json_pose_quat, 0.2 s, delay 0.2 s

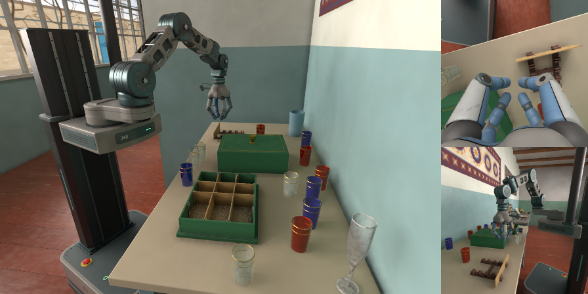R 251 485 147, 0 -1 -100, 57 82 -1, 28, tips 0 -24 158, 23 0 158, 0 23 157, -23 0 158. Base. Camera 933 -508 481, -52 76 -39, 83 56 -2
{"arm": {"position": [0.251, 0.485, 0.147], "rotation": [0.004, 0.299, 0.954, -0.006], "gripper": 0.028, "thumb": [0.000, -0.024, 0.158], "index": [0.023, 0.000, 0.158], "middle": [0.000, 0.023, 0.157], "ring": [-0.023, 0.000, 0.158]}, "base": [0.000, 0.000, 0.000]}

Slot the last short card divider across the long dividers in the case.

{"arm": {"position": [0.200, 0.559, 0.136], "rotation": [0.002, 0.199, 0.980, -0.001], "thumb": [0.000, -0.023, 0.157], "index": [0.024, 0.000, 0.157], "ring": [-0.023, 0.000, 0.157]}}
